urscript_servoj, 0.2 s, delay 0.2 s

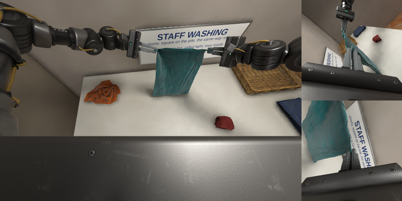R joints 65 69 -65 126 -36 -24 24, 564 -280 444, 73 46 -51, 57 -1 82, 3. L joints 93 24 -129 84 28 37 -143, 571 -17 442, -12 -97 -19, -58 22 -79, 4. Torso joints 942. Base. Head 0 63. Camera 113 -1 817, 45 0 -89, 0 -100 0
servoj([1.1268, 1.2099, -1.1420, 2.2075, -0.6283, -0.4126, 0.4266]) # right
rq_move(249) # right
servoj([1.6256, 0.4192, -2.2432, 1.4586, 0.4964, 0.6450, -2.4915]) # left
rq_move(246) # left
set_torso([0.942])
set_base([0.000, 0.000, 0.0000])
set_head([-0.0004, 1.0989])

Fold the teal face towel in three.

servoj([1.0609, 1.2603, -1.1720, 2.2845, -0.6219, -0.4245, 0.4593]) # right
rq_move(255) # right
servoj([1.6020, 0.4489, -2.2781, 1.6050, 0.4470, 0.5337, -2.5416]) # left
rq_move(255) # left
set_torso([0.943])
set_base([0.000, 0.000, 0.0002])
set_head([-0.0022, 1.0985])
